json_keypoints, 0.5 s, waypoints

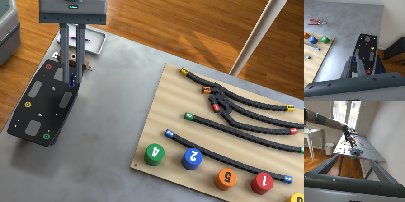R 596 -64 243, 65 70 -30, 75 -65 12, 128. L 903 297 81, 56 -11 -82, -20 -98 -1, 15. Camera 1411 152 839, -45 32 -83, 31 93 19
{"right": {"points": [518.0, -147.4, 278.6, 540.6, -15.7, 233.9, 651.6, -112.0, 251.2]}, "left": {"points": [835.3, 310.2, 179.8, 899.1, 279.8, 81.2, 906.1, 314.5, 81.4]}}

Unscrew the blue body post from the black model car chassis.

{"right": {"points": [517.8, -147.5, 278.6, 540.6, -15.7, 234.0, 651.5, -112.0, 251.4]}, "left": {"points": [851.1, 342.6, 179.1, 891.3, 284.1, 80.8, 914.3, 310.9, 80.6]}}
